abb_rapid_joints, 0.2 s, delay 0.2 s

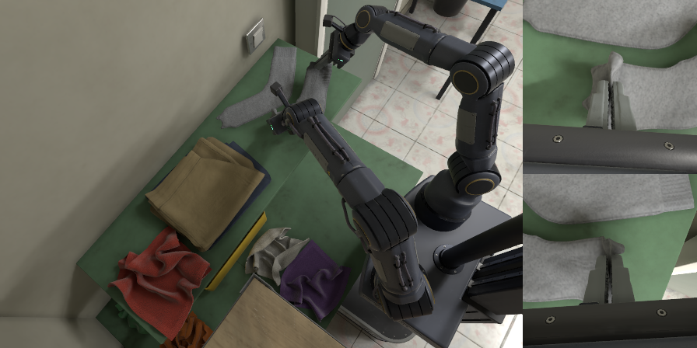R joints -31 28 -52 79 33 54 -57, 605 -260 1195, 51 26 -82, 45 -89 0, 4. L joints -41 35 -17 78 -13 43 9, 594 -22 1195, 53 -22 -82, -39 -92 0, 3. Torso joints 593. Base. Camera 242 409 2070, 31 -27 -91, -80 -59 -10
T_ROB_R: MoveAbsJ [-30.5,28.5,-52.3,79.0,33.1,53.9,-57.5], vmax, fine, tool0;
T_ROB_R: g_MoveTo 3.6;
T_ROB_L: MoveAbsJ [-41.1,35.3,-16.9,77.7,-13.5,42.6,8.9], vmax, fine, tool0;
T_ROB_L: g_MoveTo 3.1;
Set_torso [592.8];
Set_base [0.0,0.0,0.0];

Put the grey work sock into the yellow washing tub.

T_ROB_R: MoveAbsJ [-31.3,29.7,-54.6,70.5,32.6,61.4,-53.6], vmax, fine, tool0;
T_ROB_R: g_MoveTo 1.0;
T_ROB_L: MoveAbsJ [-40.6,35.6,-15.9,69.4,-12.7,50.5,7.1], vmax, fine, tool0;
T_ROB_L: g_MoveTo 1.2;
